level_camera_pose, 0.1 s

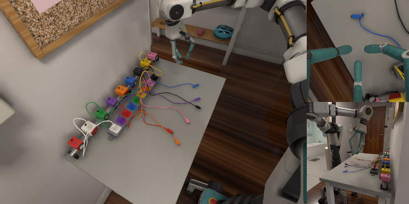R 121 512 667, 29 95 11, -96 29 -1, 26, tips 0 -19 200, 17 10 199, -16 10 200. Base. Camera 681, -3 79 62, 100 4 0
R530628417529595511404529499026t500500500i500500500m500500500 B500500500

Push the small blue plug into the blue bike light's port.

R539631412541590514411543487026t500501500i501501500
